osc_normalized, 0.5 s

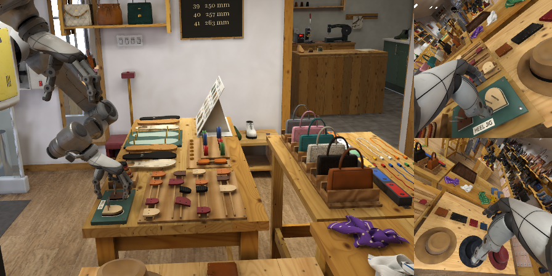R 528 -240 1338, 0 0 -100, 100 0 0, 104, tips 9 -10 133, 25 112 135, 7 113 135, -11 113 131. L 437 88 935, 0 0 -100, -96 -28 0, 67, tips 12 -8 134, 26 -92 136, 7 -91 136, -11 -46 62. Base. Camera 1045 -1108 1521, -22 93 -29, 97 22 -3

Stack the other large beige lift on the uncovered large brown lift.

[0.002, 0.002, -0.002, 0.000, 0.000, 0.000, -1.00, 0.000, 0.000, 0.000, 0.000, 0.000, 0.000, 0.000, 0.000, 0.000, 0.000, 0.000, 0.000, 0.513, 0.357, 0.046, 0.000, 0.000, 0.000, -0.33, 0.002, -0.013, 0.000, 0.000, 0.000, 0.000, 0.000, 0.000, 0.000, 0.000, 0.013, 0.039, 0.000, 0.000, 0.000]
